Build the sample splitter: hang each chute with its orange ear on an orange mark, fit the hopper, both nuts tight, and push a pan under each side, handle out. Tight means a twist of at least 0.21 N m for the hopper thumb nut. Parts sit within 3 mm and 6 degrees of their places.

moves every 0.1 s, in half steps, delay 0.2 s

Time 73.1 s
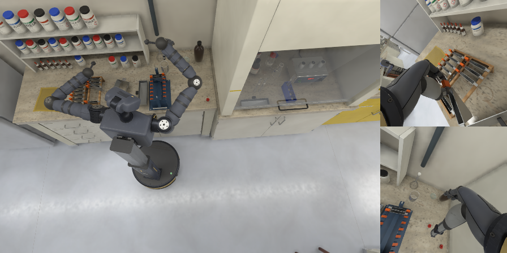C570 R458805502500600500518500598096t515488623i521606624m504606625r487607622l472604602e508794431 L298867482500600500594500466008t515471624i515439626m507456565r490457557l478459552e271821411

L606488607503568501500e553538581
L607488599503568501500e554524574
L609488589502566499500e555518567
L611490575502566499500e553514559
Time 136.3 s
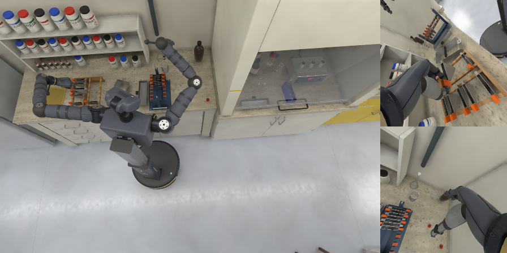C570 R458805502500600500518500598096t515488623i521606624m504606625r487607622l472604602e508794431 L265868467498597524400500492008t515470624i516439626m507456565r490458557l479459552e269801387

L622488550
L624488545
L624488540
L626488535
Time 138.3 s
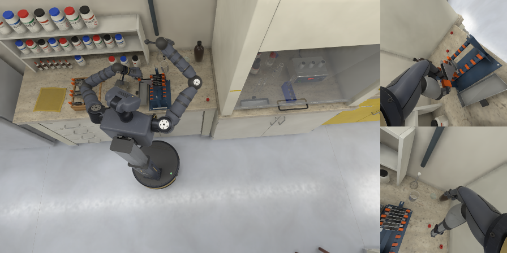C570 R458805502500600500518500598096t515488623i521606624m504606625r487607622l472604602e508794431 L403856480498597524400500492008t516470625i516439626m507456565r490458557l479459552e310841455

L533498496
L513498499
hold
hold
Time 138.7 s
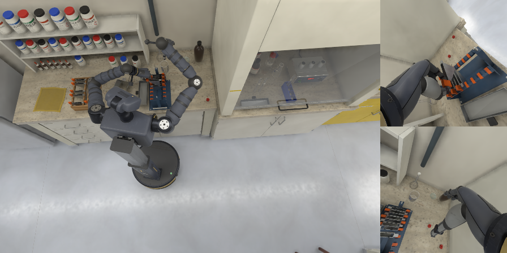C570 R458805502500600500518500598096t515488623i521606624m504606625r487607622l472604602e508794431 L417855478498597524400500492008t516470625i516439626m507456565r490458557l479459552e322842461

hold
hold
hold
hold
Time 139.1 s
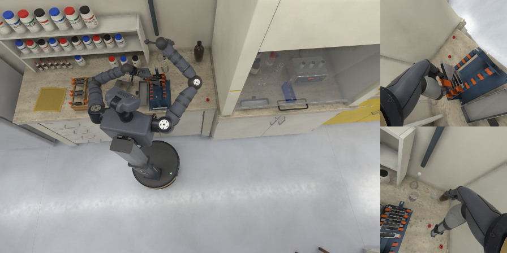C570 R458805502500600500518500598096t515488623i521606624m504606625r487607622l472604602e508794431 L417855478498597524400500492008t516470625i516439626m507456565r490458557l479459552e323841461

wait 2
L502508499
L502520499501500497500
L499540498500500496500
L499556498501500493500
L499568498501500493500
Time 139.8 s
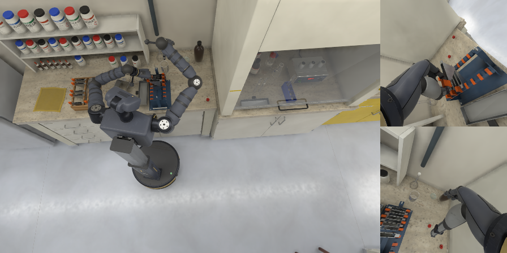C570 R458805502500600500518500598096t515488623i521606624m504606625r487607622l472604602e508794431 L418858478499597525400501492008t516470625i516439626m507456565r490458557l479459552e322843461

L500572500
L500570500
L501562502
L504546505
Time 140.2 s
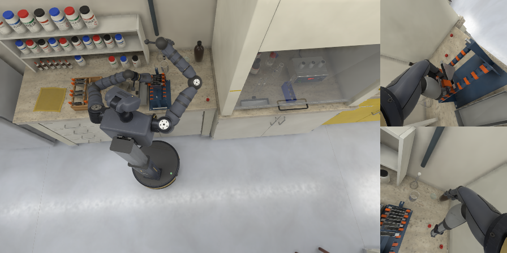C570 R458805502500600500518500598096t515488623i521606624m504606625r487607622l472604602e508794431 L418872478503597525400505492008t516470625i516439626m507456565r490458557l479459552e318851456

L505532506
L506522504
L505518502
L503514501
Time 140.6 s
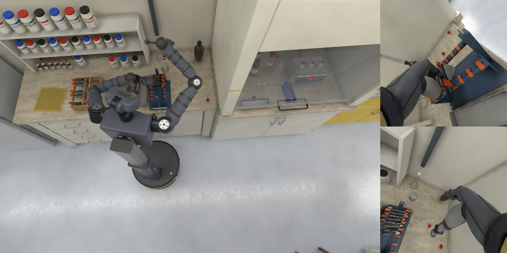C570 R458805502500600500518500598096t515488623i521606624m504606625r487607622l472604602e508794431 L418882479502597525400505492008t516470625i516439626m507456565r490458557l479459552e318856453

L502510499
hold
L500502500
hold
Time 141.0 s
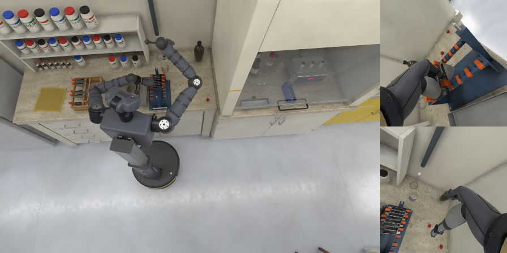C570 R458805502500600500518500598096t515488623i521606624m504606625r487607622l472604602e508794431 L419885479503597525400505492008t516470625i516439626m507456565r490458557l479459552e318857452

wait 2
L500498500t501496499i501506498
L500496500t500501500i500501500
Lt500501500i500498500
L499494498t500502500i500497500
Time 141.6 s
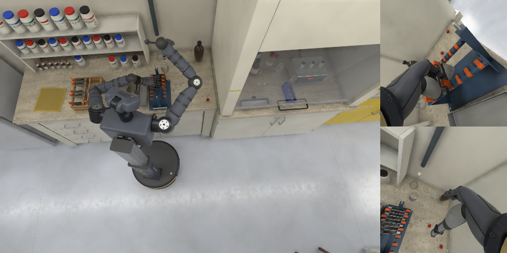C570 R458805502500600500518500598096t515488623i521606624m504606625r487607622l472604602e508794431 L419885479503597525400505492008t516471625i516439626m507456565r490458557l479459552e318858452

L499488498t500503500i499496500
L500480500t500507500i499491500m500500502r500500502l500500502
L498460501t500511500i500487499
L492442502498496501500t500507500i500490499m500501507r500503504l501503503
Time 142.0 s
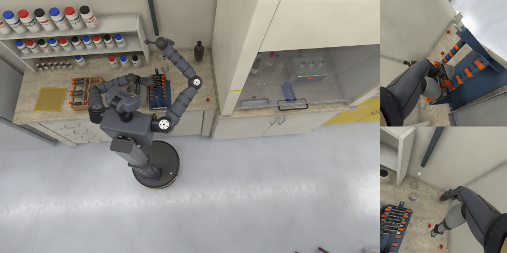C570 R458805502500600500518500598096t515488623i521606624m504606625r487607622l472604602e508794431 L419883479503597525400505492013t516473625i516436626m507456565r490458557l479459552e318857452

L469446510498484501500i500495499m500501507r500502504l501502503
L444466521497470499500r500502504l500501503
L415490541496454500500m500500503r500500502l500500502
L392504556496444500500r500500502l500500502
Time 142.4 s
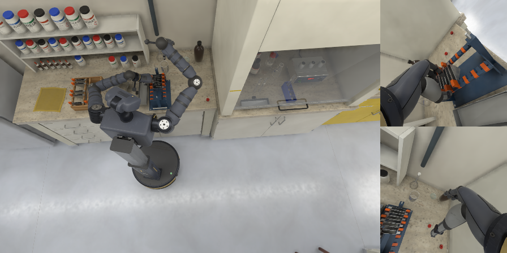C570 R458805502500600500518500598096t515488623i521606624m504606625r487607622l472604602e508794431 L418874479502597525401505490027t516482625i515424626m507457570r490460561l479461555e317852454

L379510567496438500500r500500502
L377512572496436500500r500500502l500500502
L377514572495434498500
L378512569497434497500
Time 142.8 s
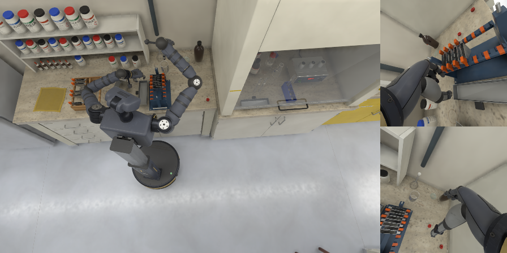C570 R458805502500600500518500598096t515488623i521606624m504606625r487607622l472604602e508794431 L394873491493598520413504451027t516483625i515424625m507457574r490460564l479461558e304850447

L378512565497434497500
L377512558497436497500
L375512548497436497500e465478472
L374512538497434497500
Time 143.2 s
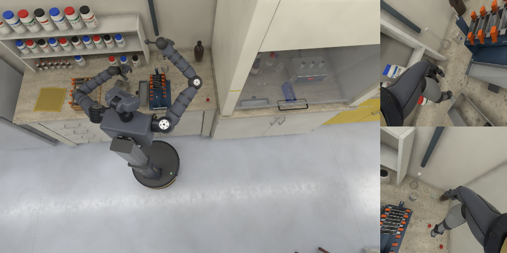C570 R458805502500600500518500598096t515488623i521606624m504606625r487607622l472604602e508794431 L368876505488599512447503416027t516483625i515424625m507457574r490460566l478461560e293848439

L374510527499434498500
L375512515499436498500
L376512502500436496500
L375512491500434496500
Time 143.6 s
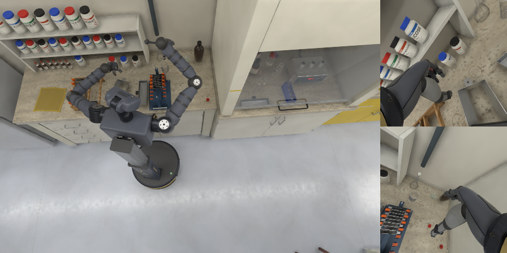C570 R458805502500600500518500598096t515488623i521606624m504606625r487607622l472604602e508794431 L344878512487599504486502401027t516483625i515424625m507457574r490460566l478461560e286844433

L374512479501434497500
L373510468501434497500
L374510456502436495500
L375512447502436495500
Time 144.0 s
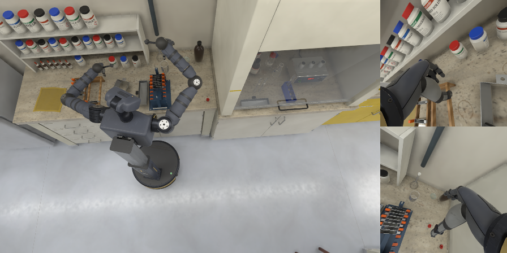C570 R458805502500600500518500598096t515488623i521606624m504606625r487607622l472604602e508794431 L317881512490599498534501406027t516483625i515424625m507457574r490460566l478461560e280840425

L375512438503434497500
L374512432504434498500
L374510430504434498500
L375510429504436498500
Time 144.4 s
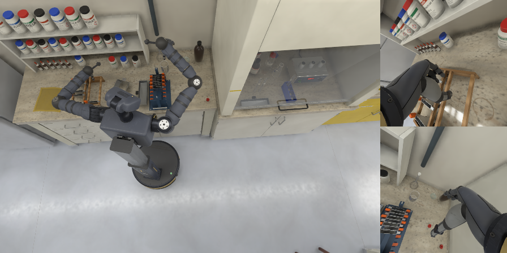C570 R458805502500600500518500598096t515488623i521606624m504606625r487607622l472604602e508794431 L287884500496600496578501437027t516483625i515424625m507457574r490460566l478461560e273829413

L381510433504438498500
L390510443504442498500
L410508458504452498500
L432506472502466499500
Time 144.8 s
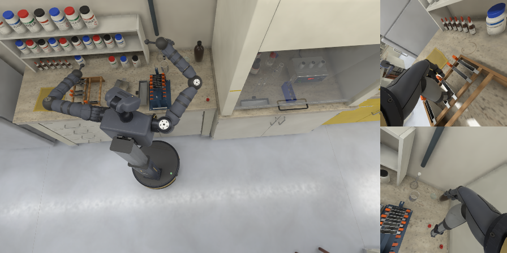C570 R458805502500600500518500598096t515488623i521606624m504606625r487607622l472604602e508794431 L261886485499600498598501480027t516483625i515424625m507457574r490460566l478461560e269815405

L460510485500480500500
L484516494
L497512499501498502500i500501500
hold
